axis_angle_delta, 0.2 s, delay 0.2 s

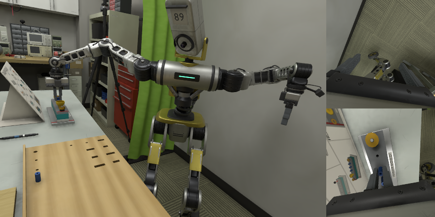R 17 -719 100, 0 0 -100, -66 75 0, 13. L 170 450 207, 0 0 -100, 87 -50 0, 110. Base. Camera 1013 -12 441, -95 -9 -30, -12 99 11

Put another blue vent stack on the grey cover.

right position: 0.0 0.0 -0.5; gripper: 0.0
left position: 0.0 0.0 0.0
